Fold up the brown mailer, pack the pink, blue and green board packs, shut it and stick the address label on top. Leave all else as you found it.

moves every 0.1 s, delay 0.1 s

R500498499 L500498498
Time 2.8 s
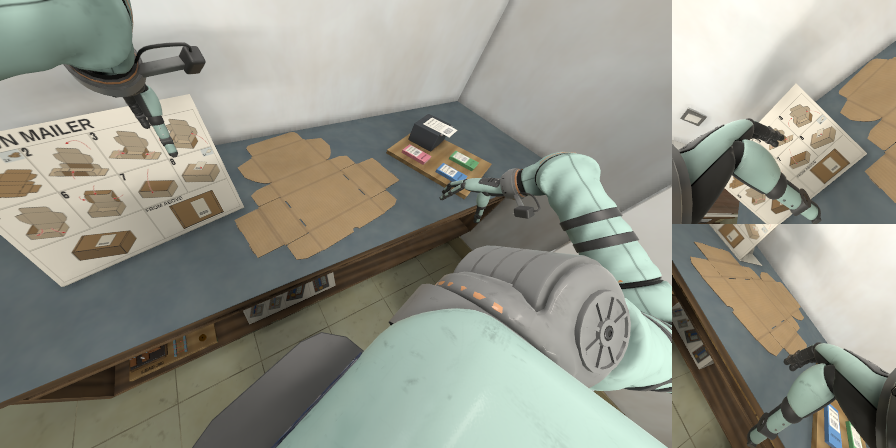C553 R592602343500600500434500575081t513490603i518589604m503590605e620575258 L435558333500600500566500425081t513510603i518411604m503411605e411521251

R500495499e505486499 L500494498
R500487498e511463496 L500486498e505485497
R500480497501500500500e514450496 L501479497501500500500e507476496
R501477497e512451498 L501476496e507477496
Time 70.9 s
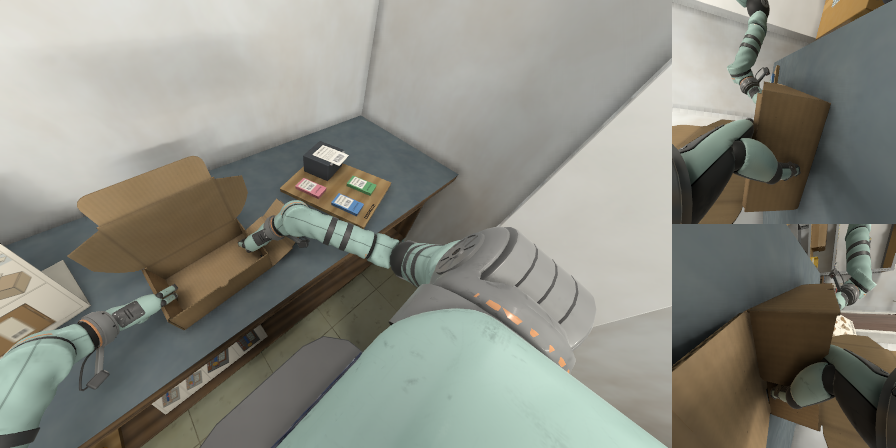C551 R447641341453574548426498432000t512535604i518544605m501544605e551612314 L407639297483583554422522441012t514468605i517444604m503442604e404606190

L500515500500500503500
L501516501499500504500
L502516502498500505500
L502516502498500506500
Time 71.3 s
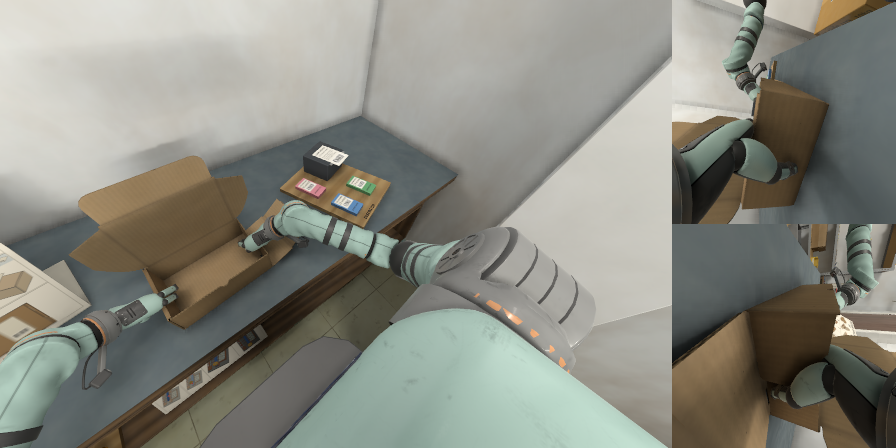C551 R447641342453574549426498432000t512535604i517544605m501544605e551612315 L407640297479584550424518438008t512465604i517446603m503442604e404606192

L502515502499499507500
L501510502501500505500
L501505502503502503500t503483493
Rm503487492 L501504502
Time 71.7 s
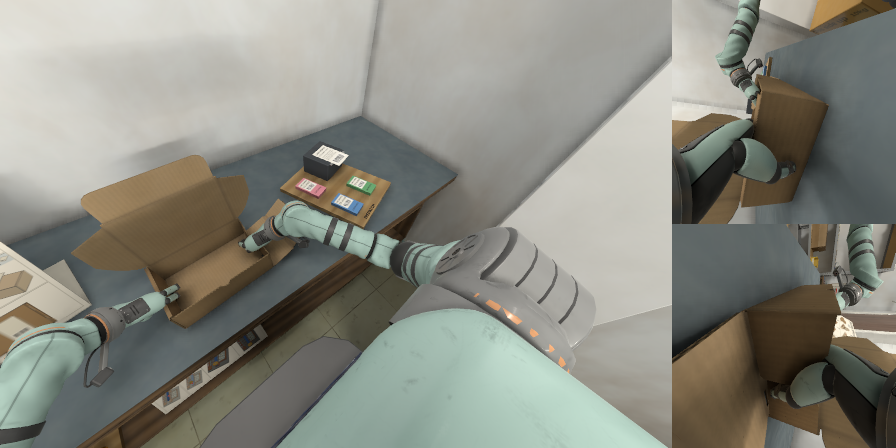C551 R447641342453574549426498432000t512535604i517544605m501544605e551612314 L407640297476586546424513436007t512463603i517444604m503442604e404606192

hold
hold
hold
Rt507535477m499487493
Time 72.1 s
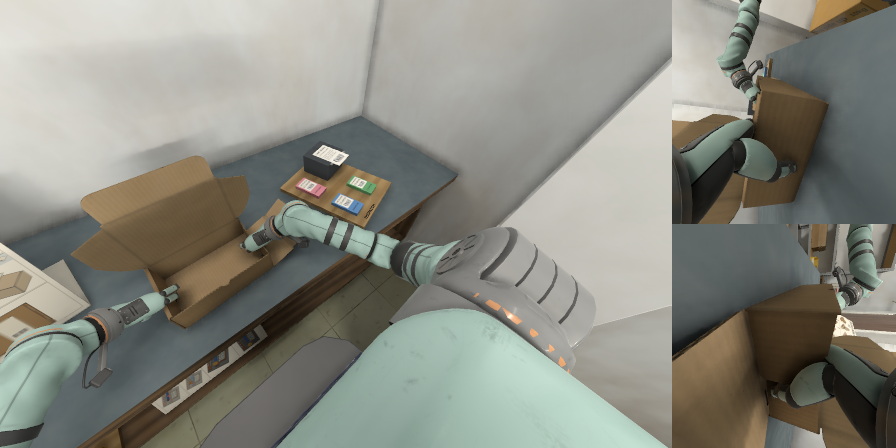C551 R448641342453574549426498432000t514535604i518544605m505544605e552612314 L407639297476585547424514437007t513463604i518444604m503442604e404606192

L502503502t503474486i500511497m500503499
L504498503500500503500t505467479i499516494m500506498
L505498503501501502500t505467478i499516494
L504502502503502500500t504465478i499518493m501506498
L503505501502501500500
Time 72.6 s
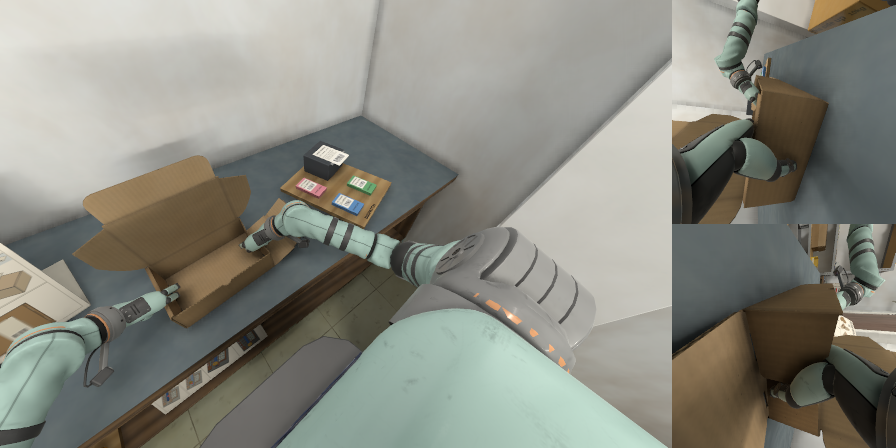C551 R448641341453574549426498432000t514535604i518545605m505544605e552612314 L408639297475585547423513437004t513462604i517446604m503444603e404606192

L503508501499499503500
L503510502498498505500i500517494
L503510502497497506500
L503510503495496508500
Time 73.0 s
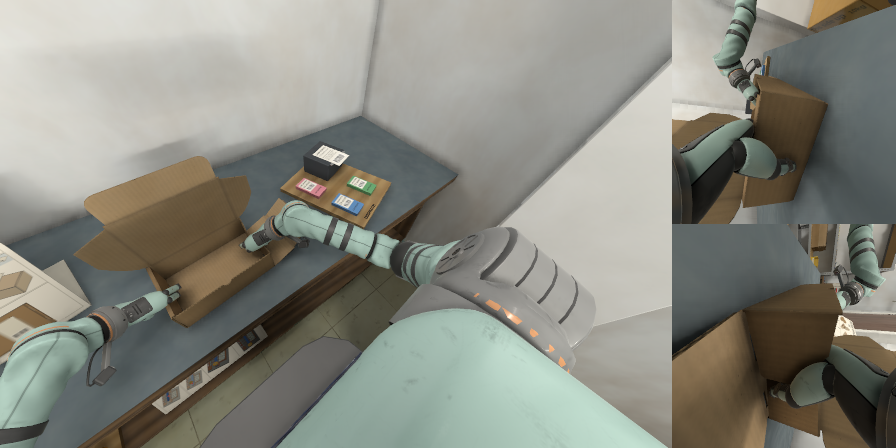C551 R448641342453574549426498432000t514535604i518545605m505544605e552612314 L408640298473585545425511435003t512461604i516446604m504445603e404606193

L503510504494495509500
L503510504495495509500
L502511505494495509500
L501511504495495508500
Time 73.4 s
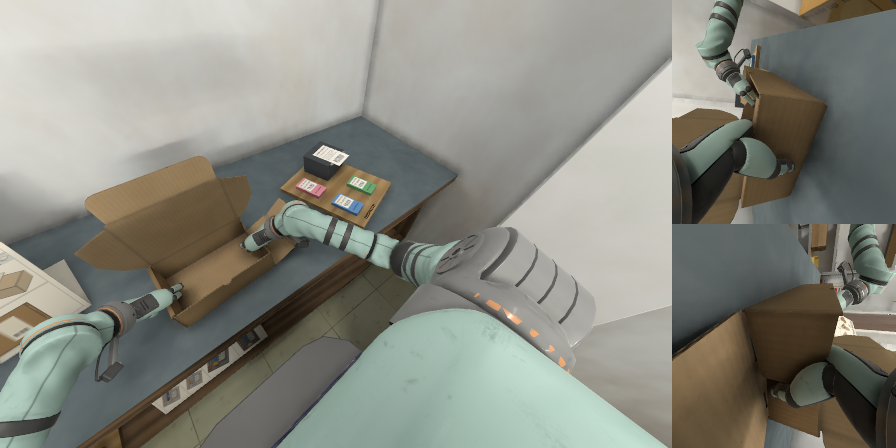C551 R447641342453574549426498433000t514535604i518545605m505544605e552612315 L408640298464586537429500430003t511461604i516446604m504444603e405607195

hold
hold
hold
L500504503500502499500t507470482i501514495m500503499
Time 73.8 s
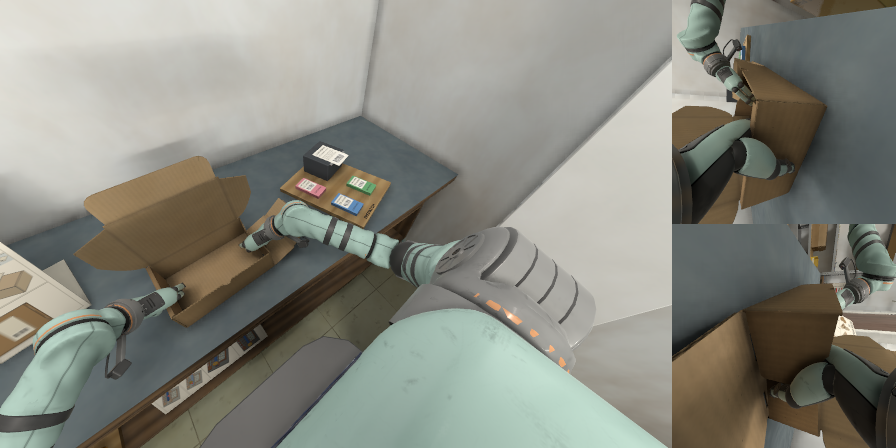C551 R447641342453574549426498433000t514535604i518545605m505544605e551612315 L408640298457584532432493427003t510461604i515446604m504445603e406608197

L501500502502504497500t507473485i502512496m500502500
L500498502504505495500t506475487i502510497m500501500
L500496501506507493500t505477488i501509497
L501497501508508492500t503478490i500508498m500501500
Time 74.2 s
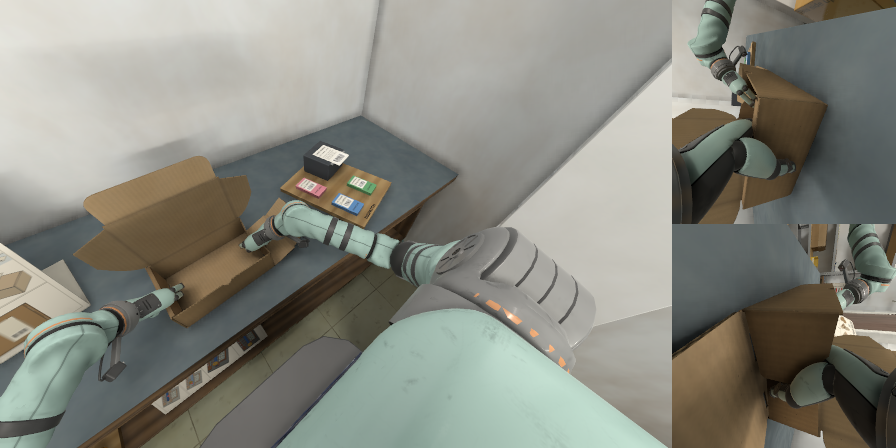C551 R448641342453574549426498432000t514536604i518545605m505544605e552612314 L409640297461585536429497429004t511462604i517446604m504444603e405607195

L501498500508507492500t502479490e500499492
L501498500507506493500i499508498m500501500
L501499500507506494500t501480490i499507497
Rt506534478 L501501499506506494500i499507498
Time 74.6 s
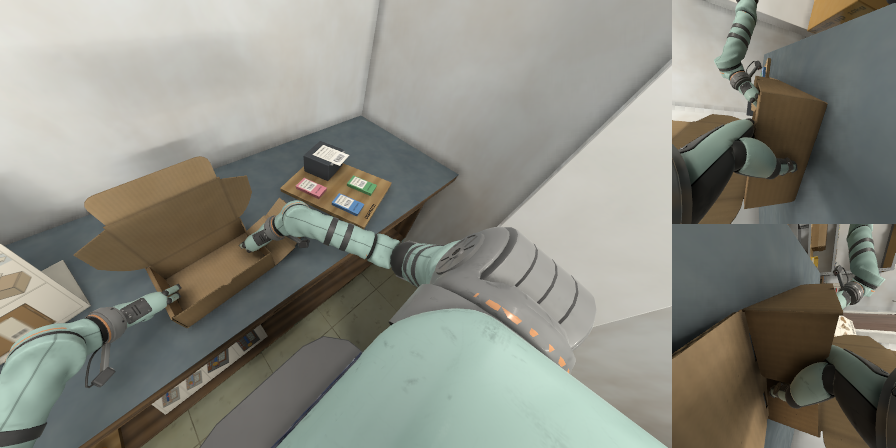C551 R448641341453574549426498432000t514536604i518545605m505544605e552612313 L408639297476584549423514438005t513463605i518445604m504444604e405606191

L500503499506505495500t501479490i500505498m499500500
L499506498i500504499
L499509498t501477490m500499500
L500512498500502500500i500503500
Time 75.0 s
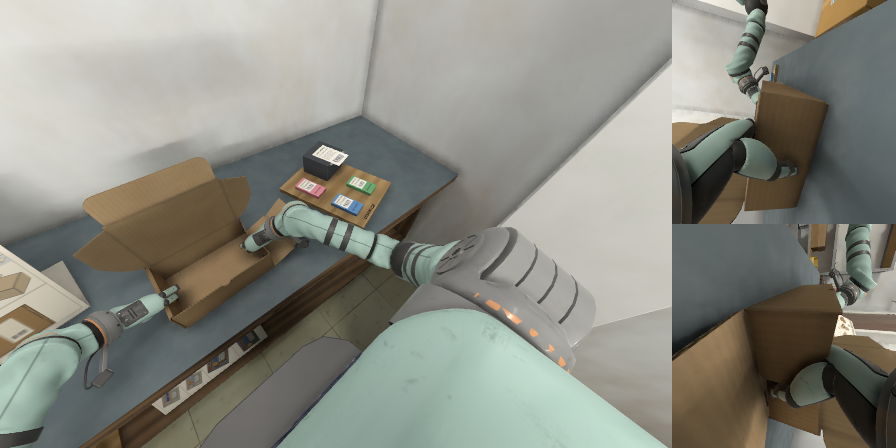C552 R447641341453574549426498432000t514536604i518545605m505544605e551612313 L408639297481582554422521441008t512466605i517447603m503445604e404606190

L500514499499502502500t503477490i500505499
L500515499499501503500
L501516500499500504500
L501516501498500505500
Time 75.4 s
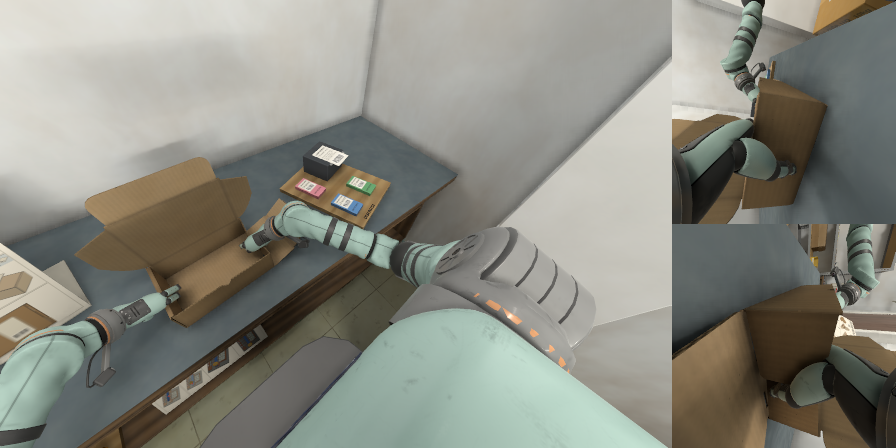C551 R447642342453574549426498432000t514535604i518545605m505544605e551612314 L408640298478584549424517438006t510463604i517446604m504444604e403606192

L501514501499500505500
L501508501
L501504501503503502500
L501503501
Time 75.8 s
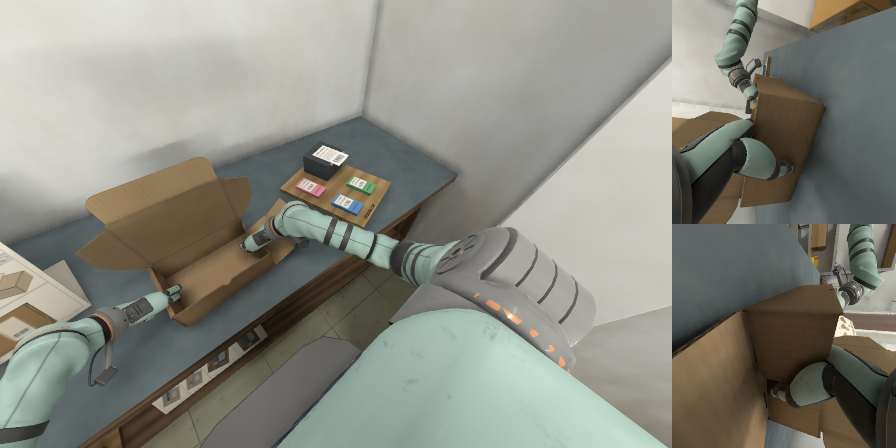C551 R447641342453574549426498432000t514536604i518545605m505544605e551612314 L408640297475585546425512436005t510461604i517445604m504443604e404606192

hold
hold
Rt504527485i499482490m499490495 L503504503502502501500t503483493i500506499
Rt501510496i499493497m500496498 L504504504502503500500t503485494i500505499m500499500
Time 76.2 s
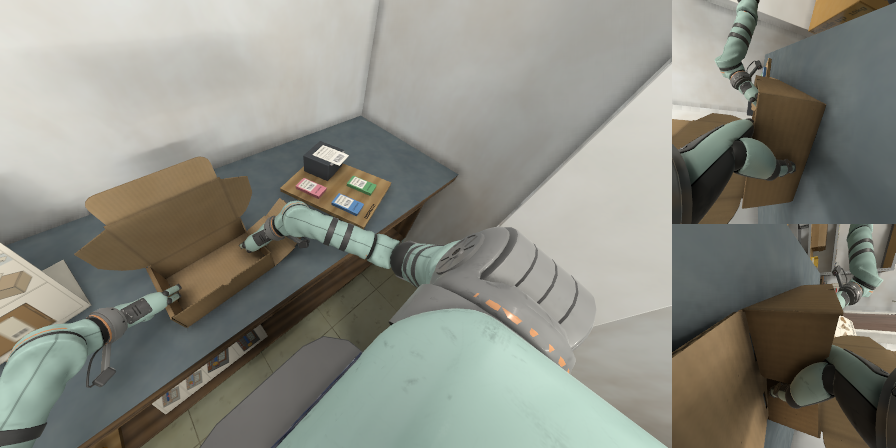C551 R448641342453574549426498432000t514536604i518545605m505544605e552612314 L408640297476584548424513437005t511462604i517445604m504443604e404606192

Rt500499500i500501500m501500500 Lt503485494i500503499
R501501501t501498500m502501500 Lt503485494i500501499
R506493496499500500500t501498500i501501500m501502500 L503504503t502486494
R512483491498500499500t501498500i500502500m500502500 Lt502486495i500501500m500499500
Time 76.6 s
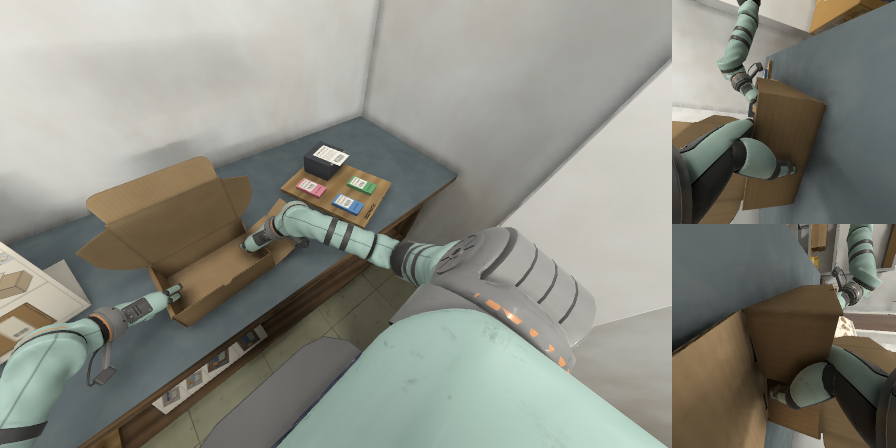C551 R448641342453574549426498432000t513533604i517547605m505545606e552612314 L409640298477584549423515438007t511464605i517446604m504442604e404605192

R515472490496500496500t499495500i500506500m500506500e510493508 Lt502488495
R517465491492499492500t499490500i500510500m500509500e506485518 Lt502489496
R516462493490499489500t499492500i500507500m499508500
R517463497488499488500
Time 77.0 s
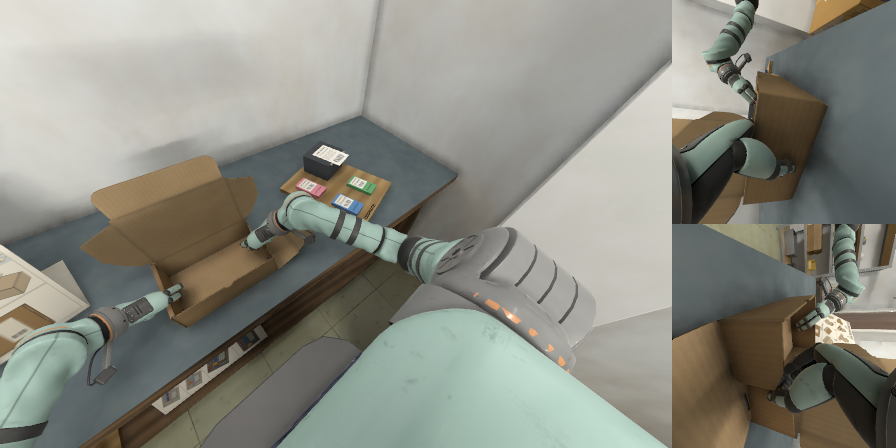C551 R454631337458580543426498432010t514528604i518552605m505550605e556609317 L409640298477584549422515439007t511462604i517444604m504441604e404605192

R522470509486498491500t499498500 Lt502490496
R526477523485496495500m499501500
R529485533485496498500e513480514
R530491539485496501500e511486508
